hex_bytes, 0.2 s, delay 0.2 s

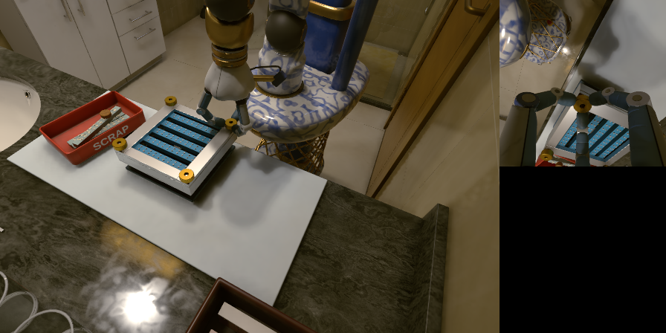R -25 399 442, 0 100 -1, -48 -1 -88, 21, tips 0 -19 133, 17 9 133, -16 9 132. Camera 481, 3 77 64, 100 -4 0

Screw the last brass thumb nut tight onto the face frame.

7FD7FD7FF7FA80AD82F38800800800800800800800800800
